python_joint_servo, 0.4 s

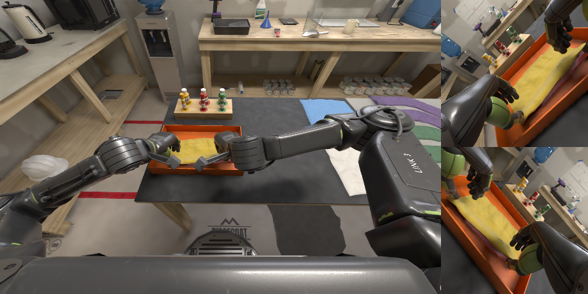R joints 84 27 -95 131 -144 87 -93, 397 -6 65, 14 1 -99, 94 33 13, 24, tips 15 27 125, 21 67 125, 4 66 126, -13 67 122, -28 70 109. L joints 37 53 -45 142 31 -86 53, 401 169 61, 15 -1 -99, -96 23 -15, 25, tips 15 -27 124, 21 -67 125, 4 -67 125, -13 -67 122, -27 -70 110. Torso joints 354. Base. Head 0 52. Camera 97 1 496, 61 0 -79, 0 -100 0
right.servo_j([1.464, 0.471, -1.657, 2.287, -2.512, 1.512, -1.623])
right.gripper.move(0.024)
right.move_thumb(0.015, 0.027, 0.125)
right.move_index(0.021, 0.067, 0.125)
right.move_middle(0.004, 0.066, 0.126)
right.move_ring(-0.013, 0.067, 0.122)
right.move_little(-0.028, 0.070, 0.109)
left.servo_j([0.641, 0.929, -0.779, 2.473, 0.542, -1.498, 0.920])
left.gripper.move(0.025)
left.move_thumb(0.015, -0.027, 0.124)
left.move_index(0.021, -0.067, 0.125)
left.move_middle(0.004, -0.067, 0.125)
left.move_ring(-0.013, -0.067, 0.122)
left.move_little(-0.027, -0.070, 0.110)
torso.move(0.354)
base.move(0.000, 0.000, 0.000)
head.move(0.000, 0.909)

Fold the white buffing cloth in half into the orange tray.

right.servo_j([1.558, 0.479, -1.543, 2.225, -2.284, 1.514, -1.696])
right.gripper.move(0.025)
right.move_thumb(0.015, 0.028, 0.125)
right.move_index(0.021, 0.068, 0.126)
left.servo_j([0.832, 0.855, -0.712, 2.390, 0.789, -1.656, 0.869])
left.move_ring(-0.012, -0.067, 0.122)
head.move(0.002, 0.909)
